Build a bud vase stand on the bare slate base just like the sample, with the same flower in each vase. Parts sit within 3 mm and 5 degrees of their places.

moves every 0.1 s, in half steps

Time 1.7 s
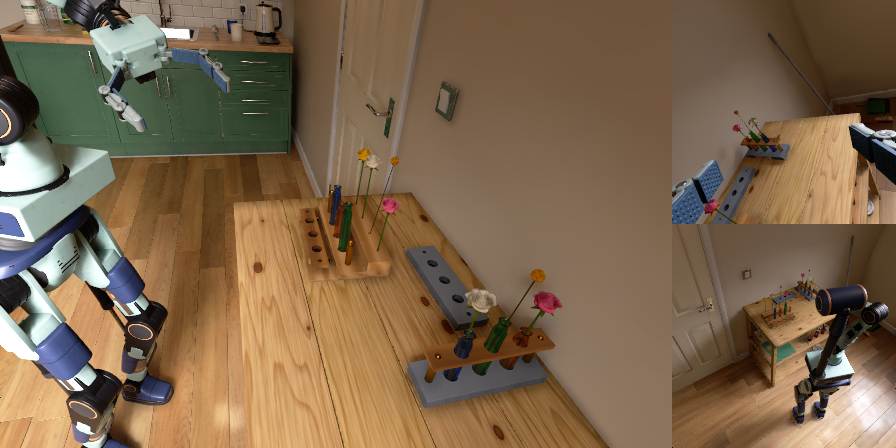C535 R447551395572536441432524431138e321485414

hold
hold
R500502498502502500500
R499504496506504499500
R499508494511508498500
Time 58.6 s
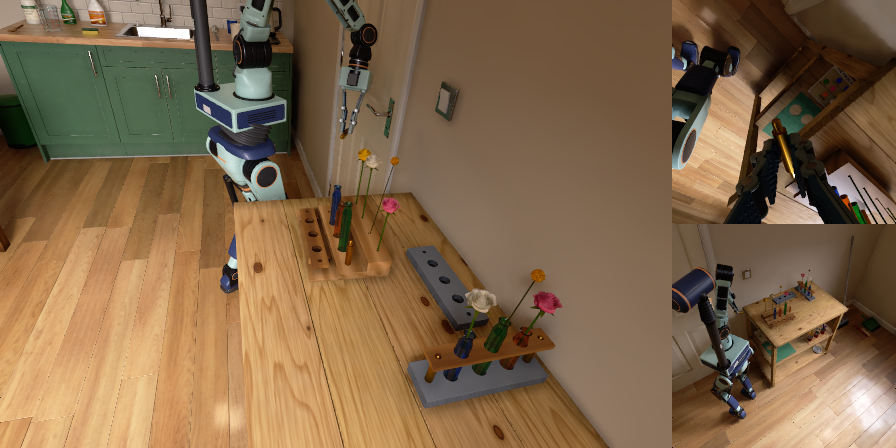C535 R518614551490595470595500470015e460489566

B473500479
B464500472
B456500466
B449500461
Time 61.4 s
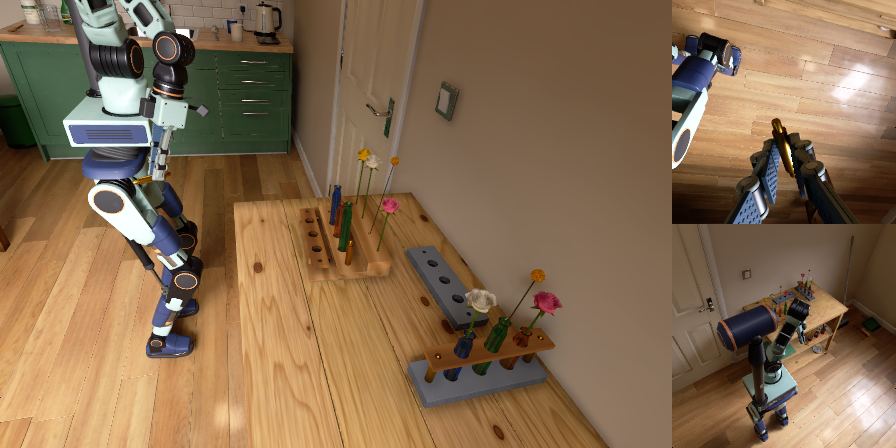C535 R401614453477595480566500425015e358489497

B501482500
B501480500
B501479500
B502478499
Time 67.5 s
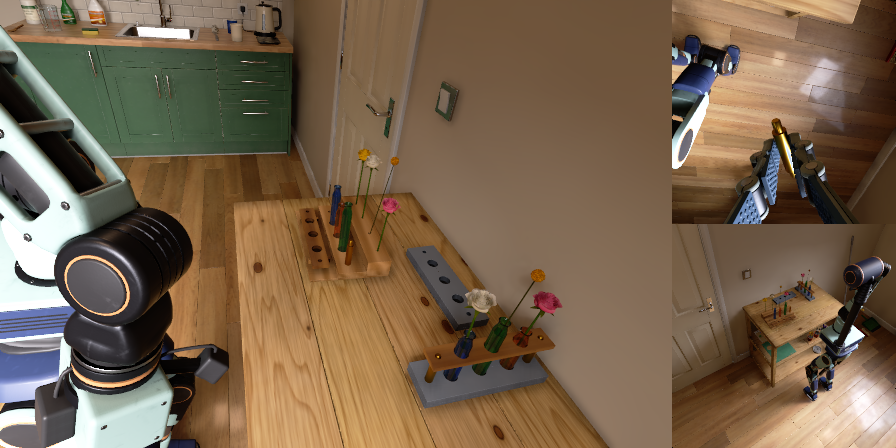C535 R451614288477595480566500424015e408488332

R503470505502500498500
R509474510507498495500
R527484531514496490500
R548496552518496487500
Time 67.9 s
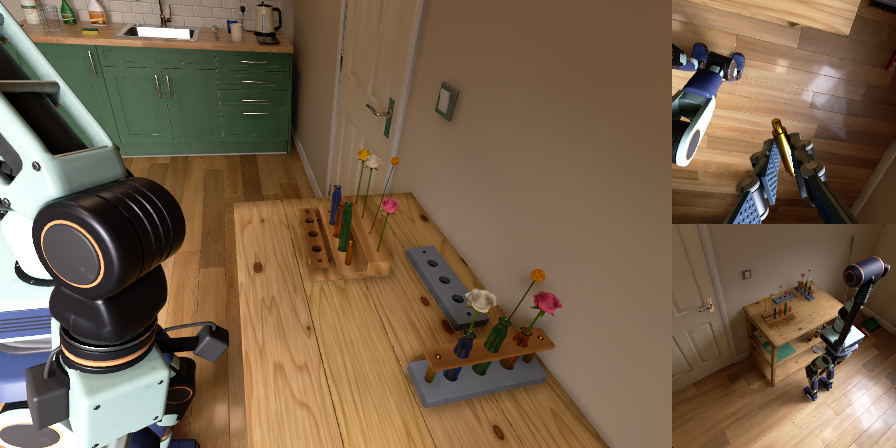C535 R454608291481597485567501425015e406486336

R566508567519496485500
R571520572519496485500
R571526574516496486500e512516463
R571528576516496488500e509526443
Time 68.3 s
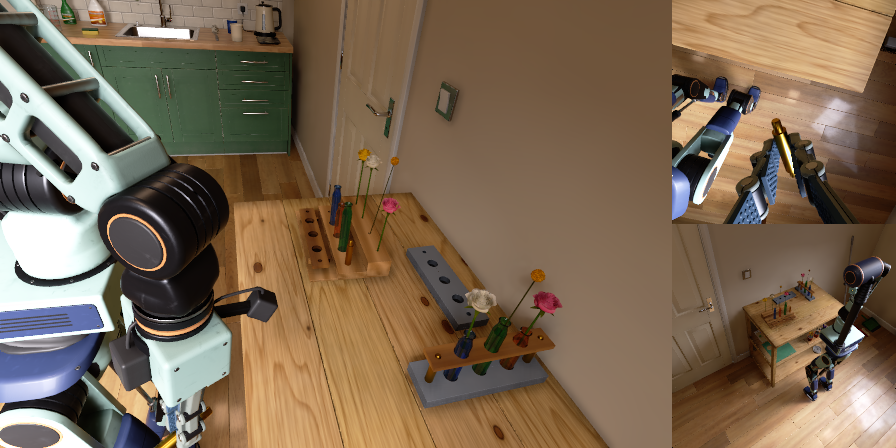C535 R468611306491600497569504428015e408488331

R571528576514496488500e509536431
R571528574514496488500e520536438
R569530574514496488500
R569530572514498488500
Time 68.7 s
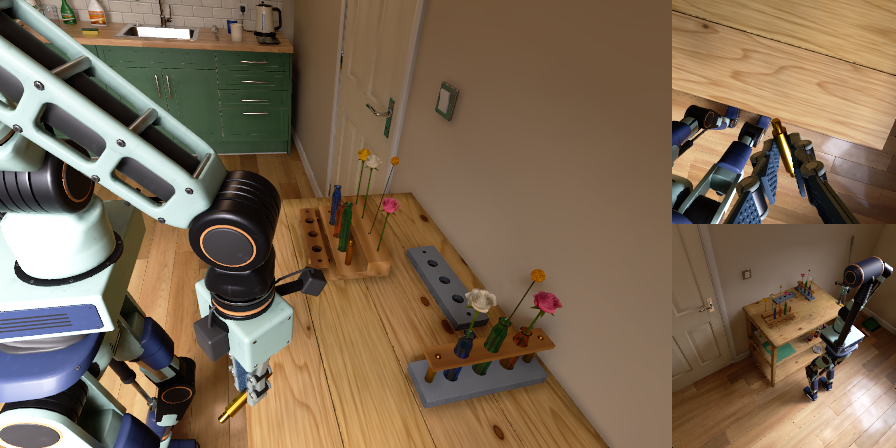C535 R484618323499600508572506431015e413496319

R569530574516498486500e537544449
R569528574519496485500e533552445
R569526574519494483500
R570524578521494483500
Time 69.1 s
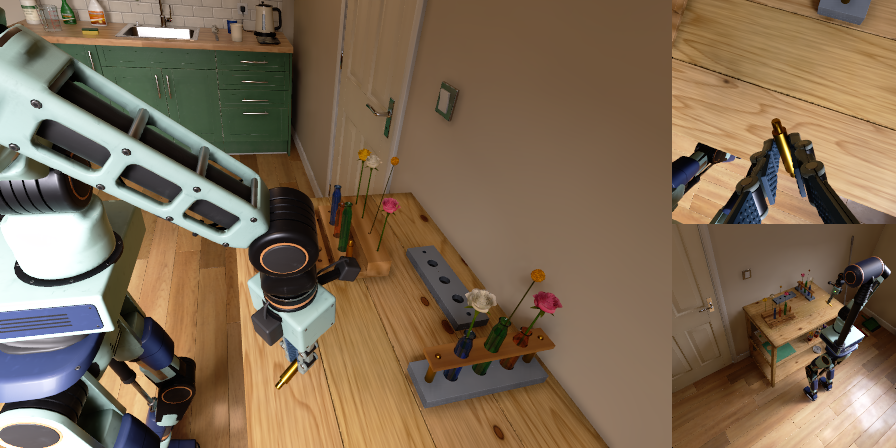C535 R499624339508597521574508434015e423506309

R570522580521496481500
R566518578521496481500
R566516580523494481500
R568514580523494481500
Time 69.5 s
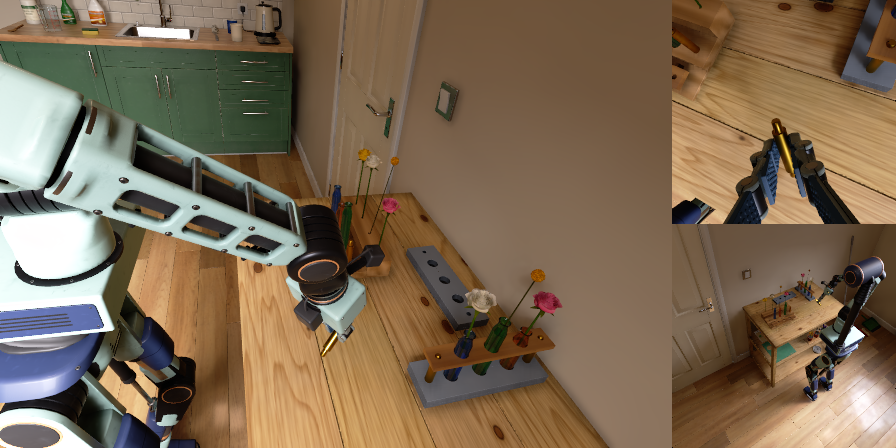C535 R514629358519591537578509438015e433517302

R568510580524496480500e540572468
R564506581524496480500e539576472
R564502581524494480500
R565502586524494480500
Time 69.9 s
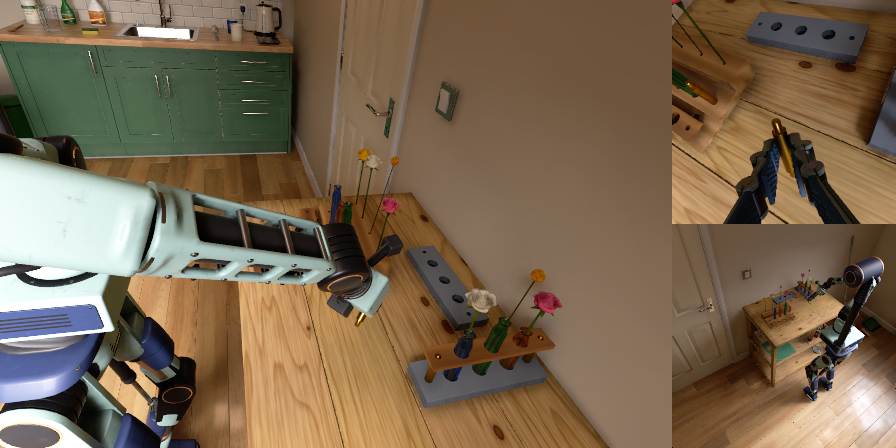C535 R528630376529579553582508443015e443533297

R565498586524494480500
R561494583521494481500
R561490585521496481500
R561488585521496481500
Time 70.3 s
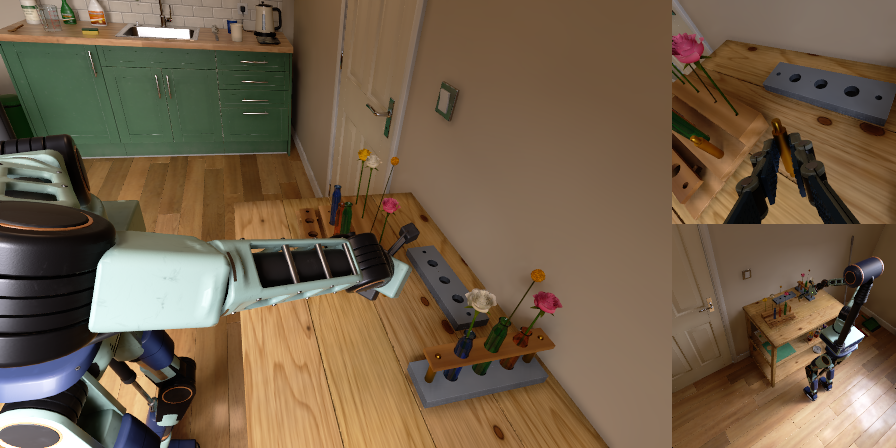C535 R540630393535567566585507448015e454550297

R559484585519496485500
R559484587514498486500
R559486589512498488500e555542545
R559488589514498488500e556550552
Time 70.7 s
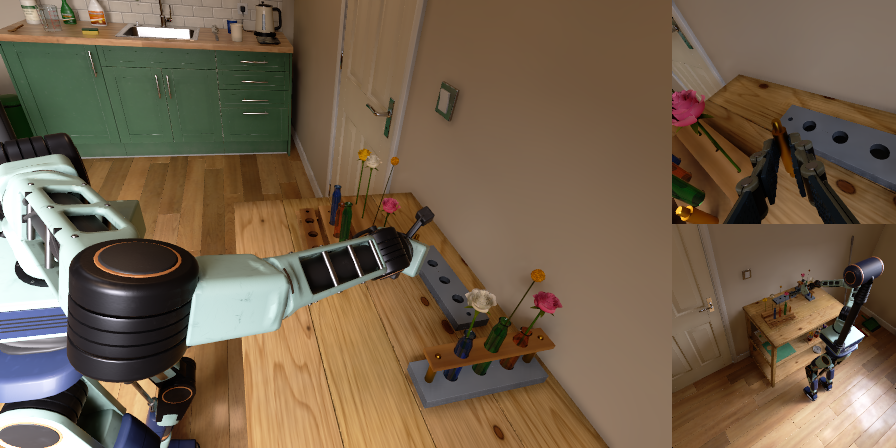C535 R555627415539553575587504451015e466562305

R561490587516498486500e552564553
R557494584516498486500
R552506577517496484500
R544516564517496484500
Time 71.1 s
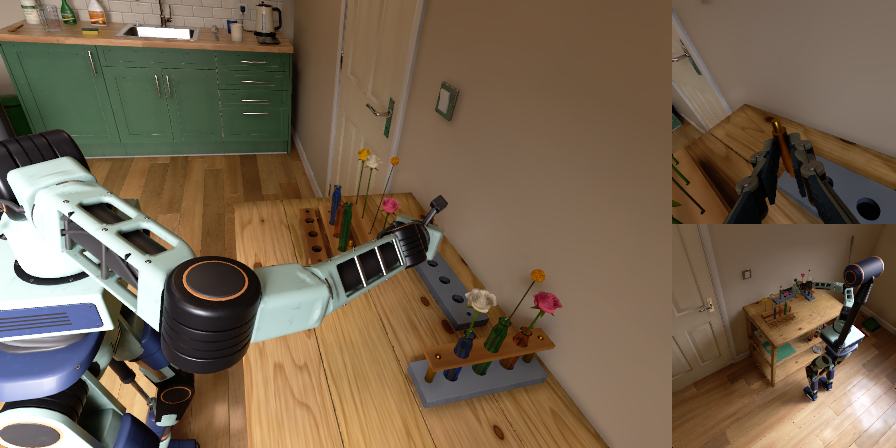C535 R567626433541539582589502455015e475579317

R526522537512498488500
R510522514508500491500
R504514501
hold
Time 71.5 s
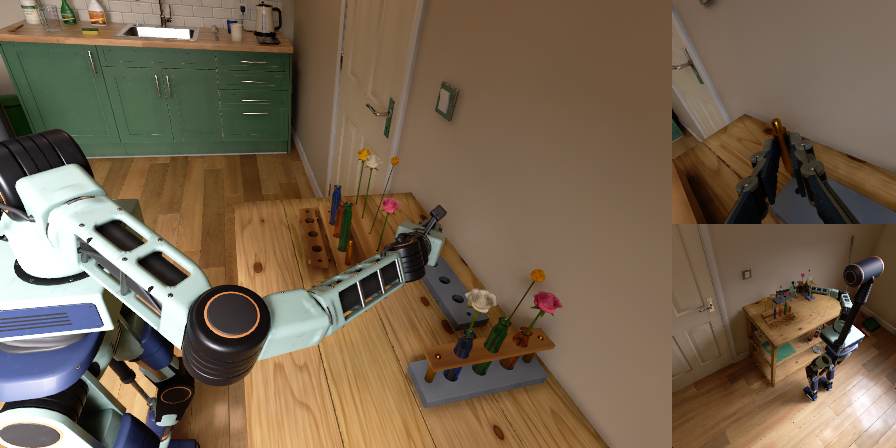C535 R571630438542531585589500455015e475594322

hold
hold
R498512500502500500500
R498524500
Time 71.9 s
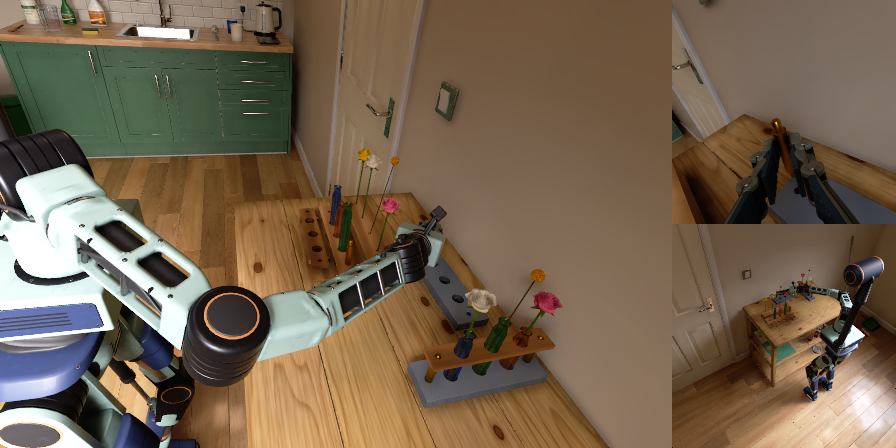C535 R571631438542531585589500455015e475595322

R500528500502500502500
R500526500
R500520502
R498514502
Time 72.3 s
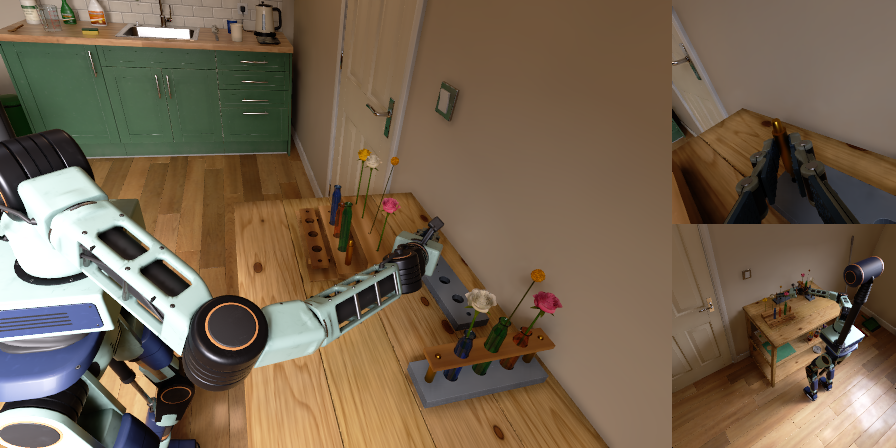C535 R571637438542531585589501455015e474600323

R500510500
R500512498
R500514500
R500514500
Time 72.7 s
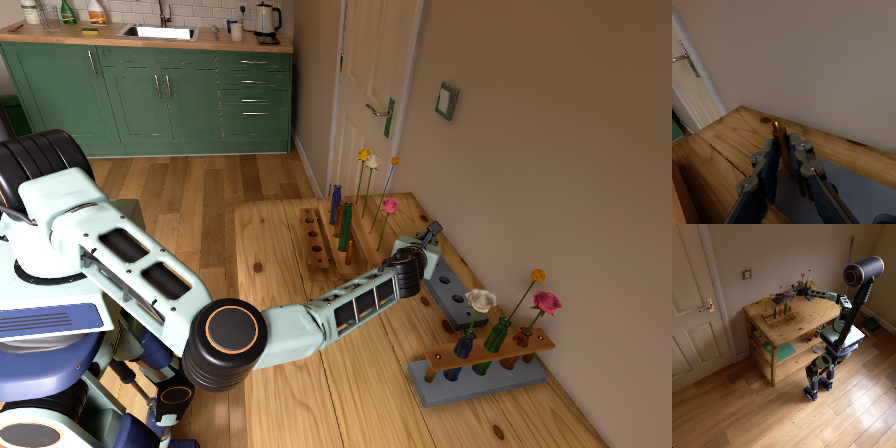C535 R571640438542531585589501455015e474602324

R500514500
R500514500
R498510500
hold
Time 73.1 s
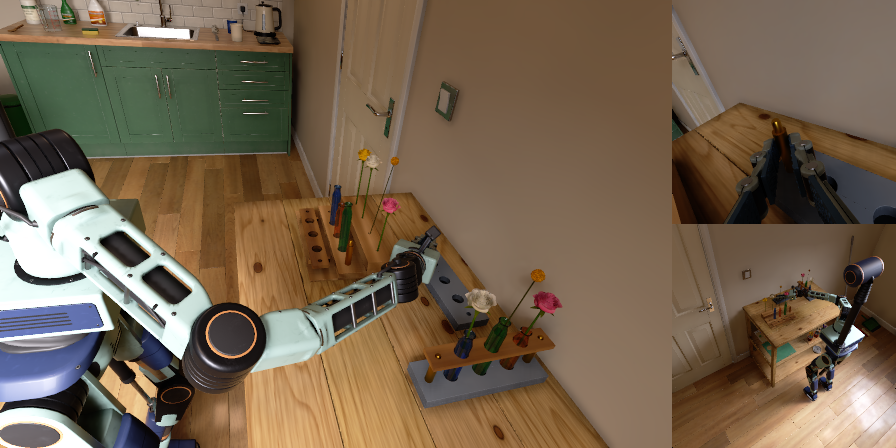C535 R570642438542531585589501455015e473605325

R500502500
hold
R500504500500500500525
hold
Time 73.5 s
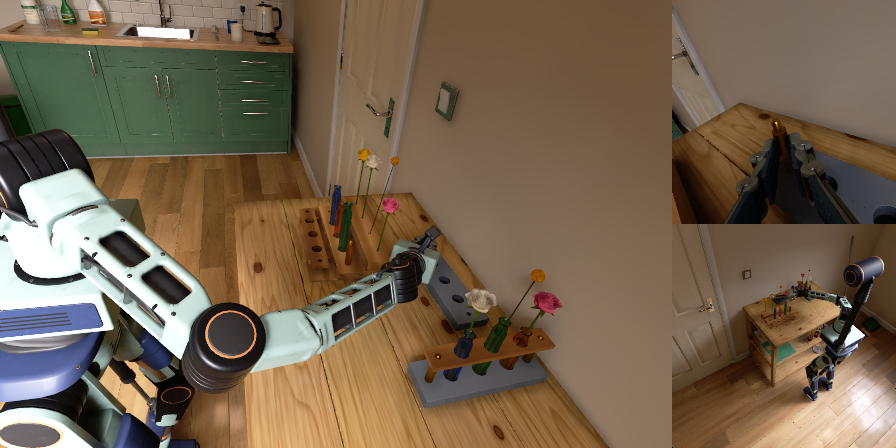C535 R570643438542531585589501455017e473605325

hold
R500498500
hold
hold
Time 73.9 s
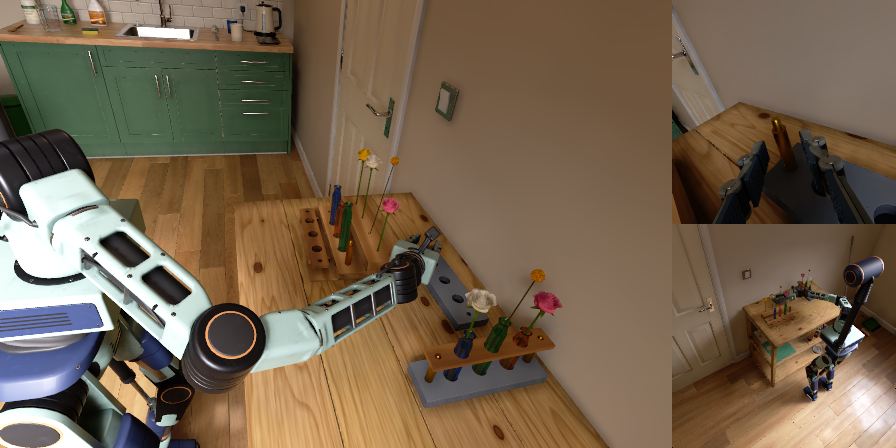C535 R570643438542531585589501455040e473605325

R498498498
R494494487
R486490471
R478484458498500502500
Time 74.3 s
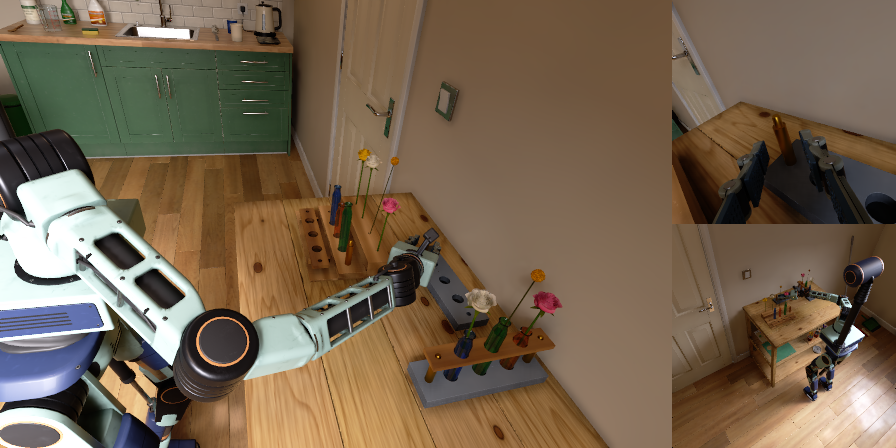C535 R568641434543531585589501455040e471604322

R472480449495500503497e484454447
R454474446487500508500e486408435
R438470443478500513497e490360438
R430468446473502516500e489324454
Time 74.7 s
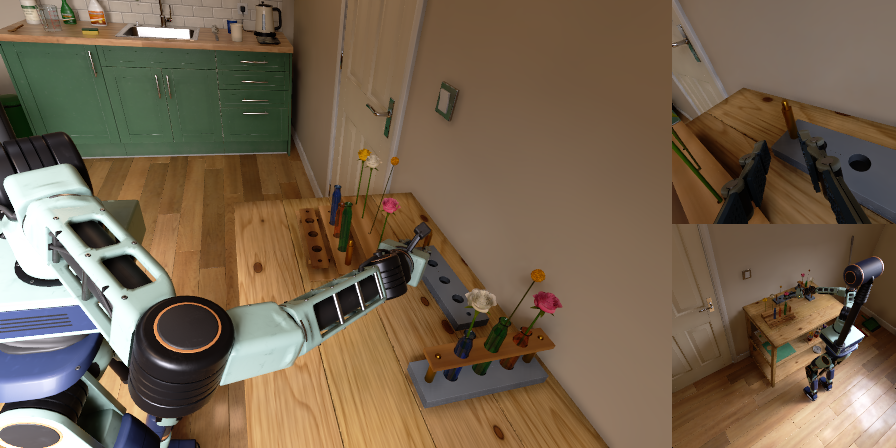C535 R557635422541543580589501454037e468585309

R426472454471502518500e489310482
R427474466469502517500
R431476479469502519496
R429478490469502519500
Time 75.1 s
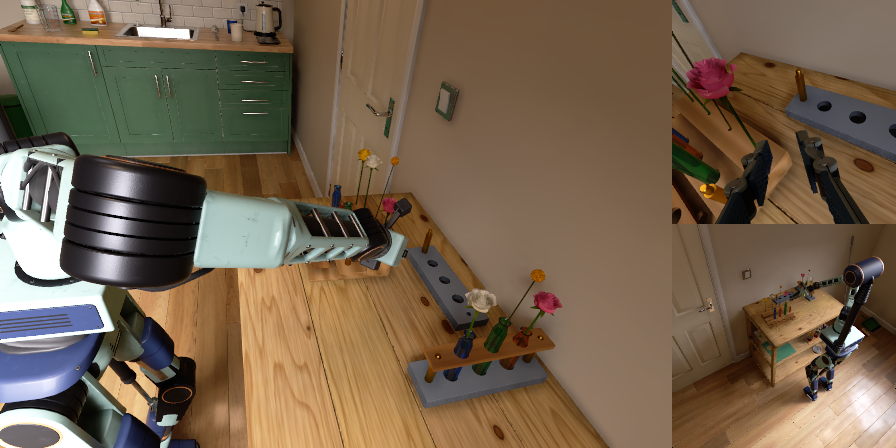C535 R543630415537563569587502451033e465544310

R425478498469502519500
R418476509469504519500
R412478518469504517497
R419486523471502516500
